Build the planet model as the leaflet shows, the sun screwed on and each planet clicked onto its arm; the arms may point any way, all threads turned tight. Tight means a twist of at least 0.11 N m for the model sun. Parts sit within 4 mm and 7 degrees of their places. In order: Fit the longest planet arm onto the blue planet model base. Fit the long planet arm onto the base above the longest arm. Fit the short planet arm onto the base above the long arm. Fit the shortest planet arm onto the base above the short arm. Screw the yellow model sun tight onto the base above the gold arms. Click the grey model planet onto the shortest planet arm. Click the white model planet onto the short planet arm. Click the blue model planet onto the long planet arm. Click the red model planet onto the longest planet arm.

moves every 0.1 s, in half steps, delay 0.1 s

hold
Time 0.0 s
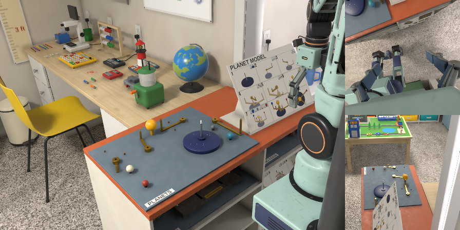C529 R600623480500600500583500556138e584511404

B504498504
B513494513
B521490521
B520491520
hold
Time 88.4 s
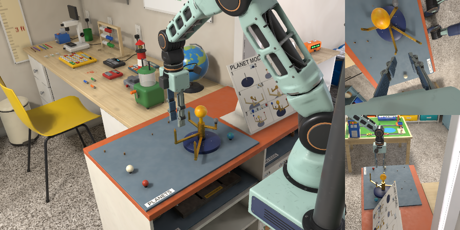C529 R491641494500600500554500416043e532527429

R415540464500466500500
R414540462501466502500
R417540463501468502500
R418542465501468502500
R418548465501468502500
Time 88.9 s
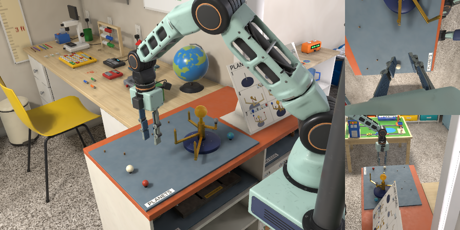C529 R468651484500600500578500437043e519536429

R423550467501468502500
R440546474501474502500
R460540482501482502500
R479528490499488503500
R492518497498494501500
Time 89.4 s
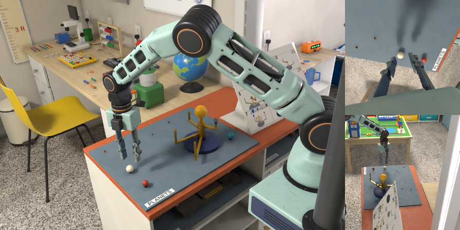C529 R450664477500600500591500459043e508548430

hold
hold
hold
R500500500
hold
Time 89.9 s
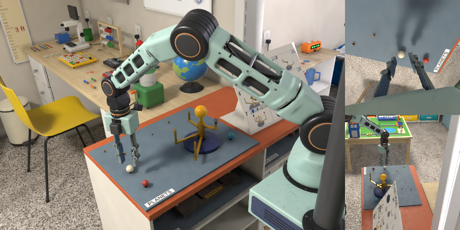C529 R449666476500600500592500462043e508550431

hold
R499510503
R499522507
R497530508e487520500
R497530504e486520498
R498526501e491514500
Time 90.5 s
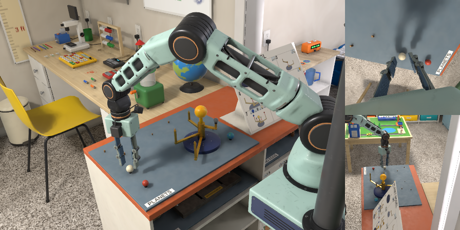C529 R449670478500600500592500462043e506552431

R500520500e495510503
R500514500e500504500
R500506500e500502500
Re503498501
R501500502500500500471
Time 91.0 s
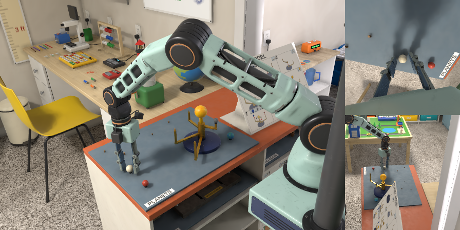C529 R448675478500600500592500462043e504555432

hold
hold
hold
hold
hold
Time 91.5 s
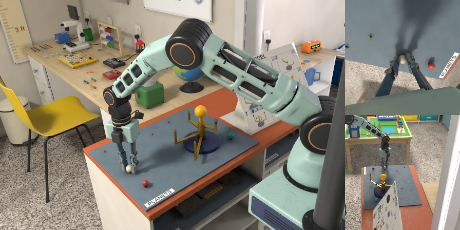C529 R449675478500600500592500462024e504555432

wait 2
R500484500
R504466504500496500500
R523450524501484502500
R543444550500472500500
R557448565500464500500
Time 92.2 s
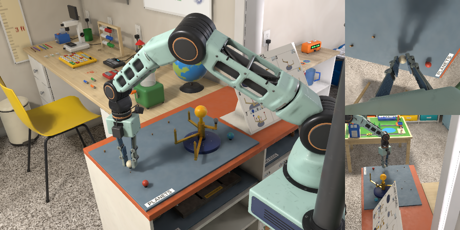C529 R451669480500600500594501467024e507551432

R562460572499464498500
R563468573500464500500
R566472574500464500500
R569472575500464500500
R567472576502466499500
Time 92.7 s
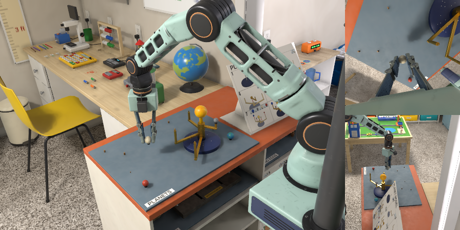C529 R468658499499600500600501500024e519542443

R565474577502466499500
R565474577500466500500
R567474576499464498500
R567474576502464499500
R566474574502464499500
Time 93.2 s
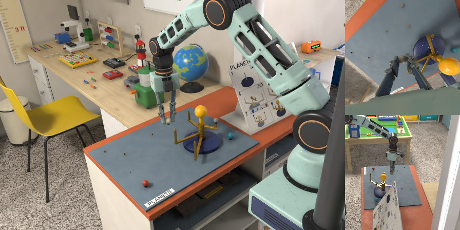C529 R486650520500600500594500533024e530540455

R564476571500466500500
R555484562500472500500
R542490548500478500500
R526496530502488499500
R514500515502494499500
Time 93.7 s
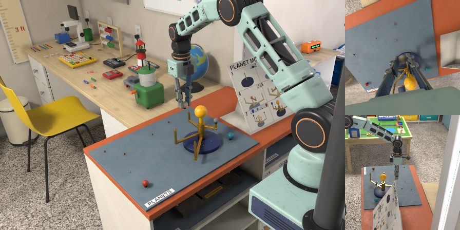C529 R502645537500600500581500559024e539542464

R505502506
hold
hold
hold
R502504490
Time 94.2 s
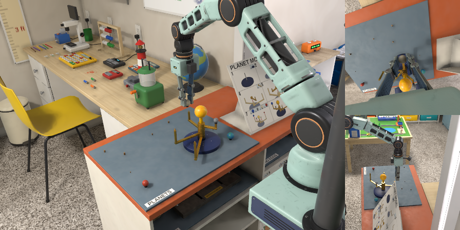C529 R504645539500600500579500561024e540542465

R505508482
R505508482
R504508487497500499500
R503510492
R499512498496500500500
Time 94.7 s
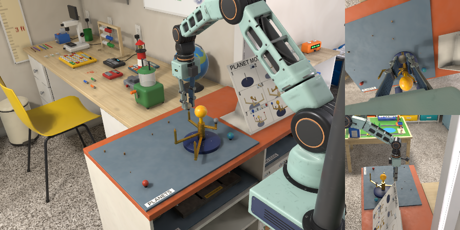C529 R505647535501600500579500561024e540540464

R500512500496500497500
R501512502496500497500
R499510503
R499506503
R500504500
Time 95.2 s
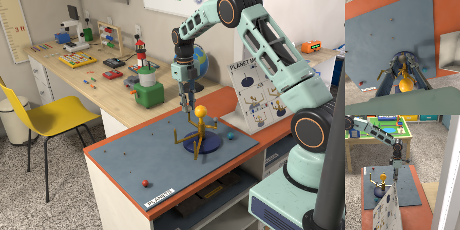C529 R505650536502600497579500561024e539543466

hold
hold
R498506501496500497500
R498512501494500496500
R498516501
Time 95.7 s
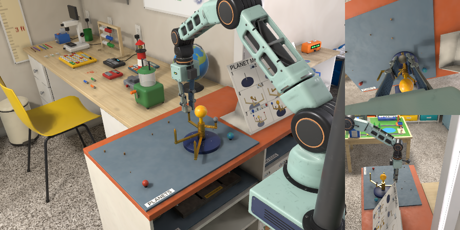C529 R505650536503600495579500561024e538544467

R500518500497500499500
R500520500496500497500
R500522500
R500520500497500499500
hold
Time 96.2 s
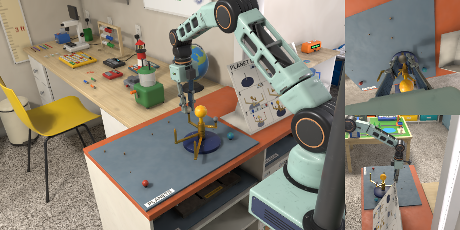C529 R505651536504600493579501561024e537547469

hold
hold
R503506496504500503500
R504496494509500504500
R502492495509500504500
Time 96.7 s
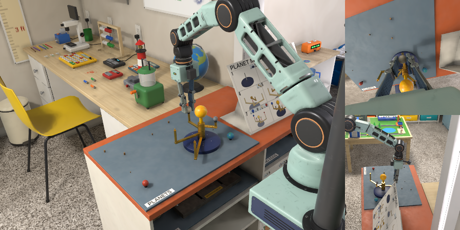C529 R505651536503600495579501561024e538546468

R503494496504500503518
R501496497501500502500
hold
hold
hold
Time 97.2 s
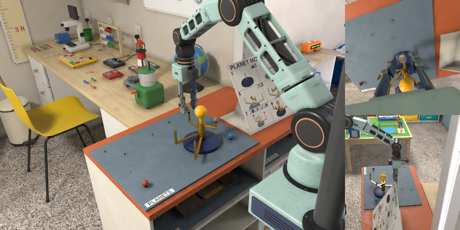C529 R505650535501600499579500561042e539542465

hold
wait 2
R501482502500498500500
R503460501500496500500
R513434496500488500500
R528422488500478500500
